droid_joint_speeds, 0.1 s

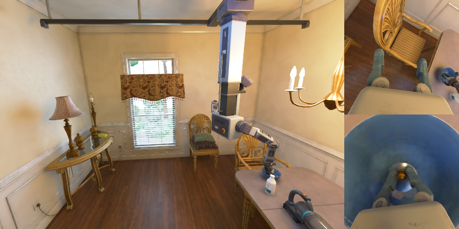R joints 63 28 36 70 3 27 120, 390 -264 27, 47 -2 -88, 25 -96 15, 15. L joints 144 55 40 134 53 22 157, 416 256 432, 68 0 -73, -2 -100 -1, 72. Torso joints 656. Base. Camera -968 -1154 1006, 31 92 -24, 95 -32 -2

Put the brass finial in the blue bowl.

[0.00, 0.00, 0.00, 0.00, 0.00, 0.00, 0.00, 1.00, 0.00, 0.00, 0.00, 0.00, 0.00, 0.00, 0.00, 0.00, 0.000, 0.000, 0.000, 0.00]
